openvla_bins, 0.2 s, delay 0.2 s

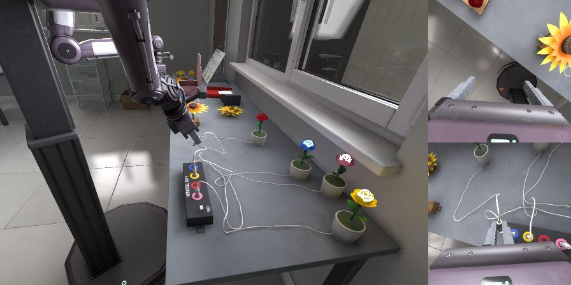R -58 -13 663, 35 57 74, 42 61 -67, 10. L -293 -286 1036, -5 86 50, 65 41 -64, 110. Base. Camera 456, 5 -86 -50

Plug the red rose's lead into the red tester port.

128 141 110 138 134 102 1 128 128 128 128 128 128 255 128 128 128
